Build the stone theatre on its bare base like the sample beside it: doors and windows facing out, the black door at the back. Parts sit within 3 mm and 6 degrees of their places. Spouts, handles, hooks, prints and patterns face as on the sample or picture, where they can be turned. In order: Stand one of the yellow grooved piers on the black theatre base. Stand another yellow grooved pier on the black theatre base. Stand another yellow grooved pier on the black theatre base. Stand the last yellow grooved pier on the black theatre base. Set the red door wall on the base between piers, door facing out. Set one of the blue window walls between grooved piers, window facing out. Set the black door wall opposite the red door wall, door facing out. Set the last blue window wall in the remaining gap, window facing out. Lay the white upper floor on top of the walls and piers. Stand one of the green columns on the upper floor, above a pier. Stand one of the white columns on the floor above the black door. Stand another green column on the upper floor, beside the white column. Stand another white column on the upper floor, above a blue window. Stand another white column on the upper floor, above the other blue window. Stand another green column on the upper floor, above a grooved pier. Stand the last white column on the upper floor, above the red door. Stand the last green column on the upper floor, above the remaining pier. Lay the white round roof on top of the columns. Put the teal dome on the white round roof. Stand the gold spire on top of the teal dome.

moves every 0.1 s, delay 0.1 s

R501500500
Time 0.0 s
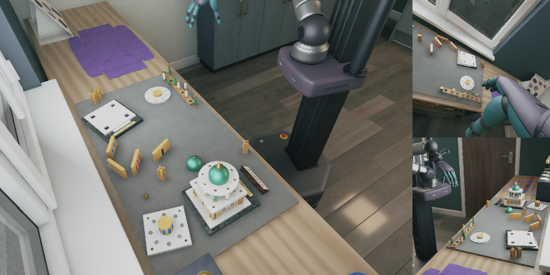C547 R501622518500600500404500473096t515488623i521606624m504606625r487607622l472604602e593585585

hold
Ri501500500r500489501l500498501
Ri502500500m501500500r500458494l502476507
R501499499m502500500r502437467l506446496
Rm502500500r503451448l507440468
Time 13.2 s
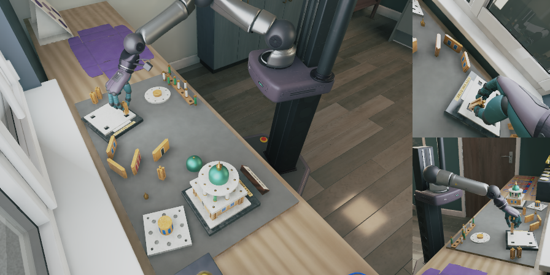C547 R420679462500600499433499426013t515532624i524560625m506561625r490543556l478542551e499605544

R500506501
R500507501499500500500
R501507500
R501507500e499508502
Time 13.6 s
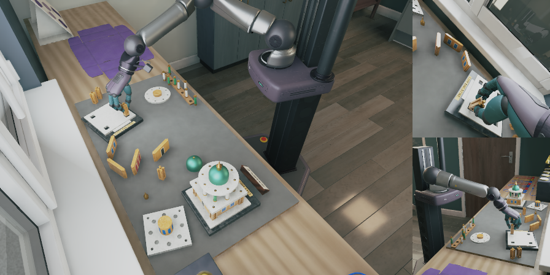C547 R420681462500600498433498426013t515532624i524560625m506561625r490543556l478542551e498607544

R501506500
R501505500
hold
hold
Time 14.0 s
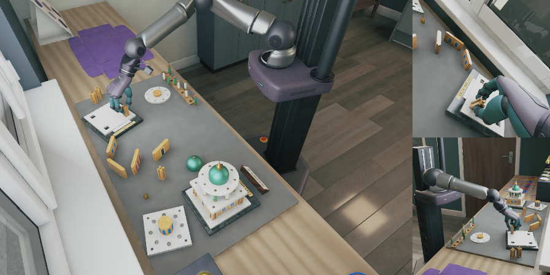C547 R420683462500600498433498425013t515532624i524560625m506561625r490543556l478542551e498608545

hold
Rt500507498i500496499m499496498
Rt500502500i500499500m500499500
R501500500500499501500t500499500i500501500m500501500
R501498500t500497500i500503500m500503500
R501491500500500500500t500495500i500505500m500505500
R501482500500501500500t500491500i500510500m500510500r500498504l500499504
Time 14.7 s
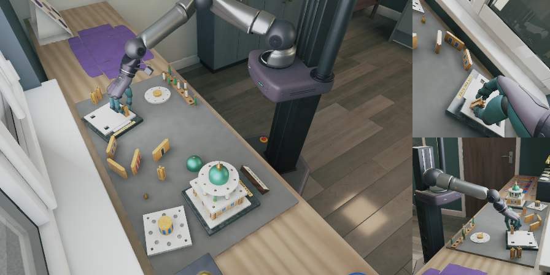C547 R420683462499600498434498425018t515530624i524562625m506563625r490543556l478542551e498608545

R501475500t500494500m500508500r500499504l500499503
R502473498i500505500r500498507l501498506
R508473488500499500500m500501500l501500503e502487496
R516475475500497500500r500500503l500500503e500486491
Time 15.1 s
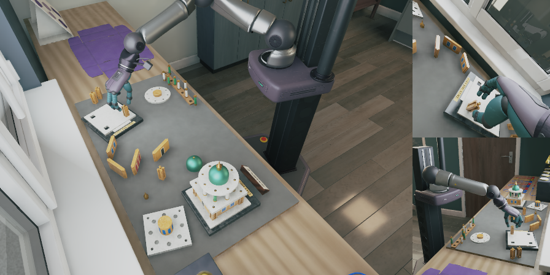C547 R420675462499600498433498426034t515523624i524571626m506572625r490541562l478540556e499603545

R524481460500495500500r500500502l500500502e497485484
R530489452501494500500r500500502e494485478
R533496447501494500500r500500502e492486473
R533500445501494500500l501500501e491488470
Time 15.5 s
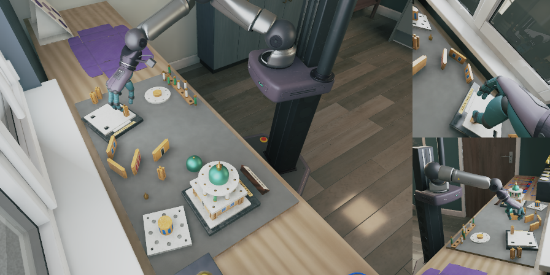C547 R428670449499600498437498422034t515523624i524571626m506571625r490540565l478540558e498598538

R533501444500494500500r500500501e491490468
R534501445500494500500l500499501e491491466
R534502445500494500500
R534501445500493500500
